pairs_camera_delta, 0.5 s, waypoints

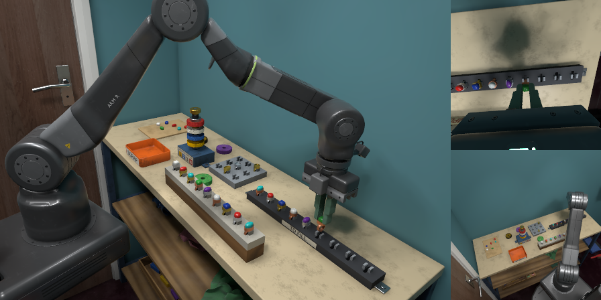R 219 148 776, -3 90 43, 58 36 -73, 13. Base. Camera 541, 3 -90 -43

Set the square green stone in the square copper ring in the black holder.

position x=-1 y=+9 z=+5 grip=-12 | base forward=+0 left=+0 turn_left=+0.0
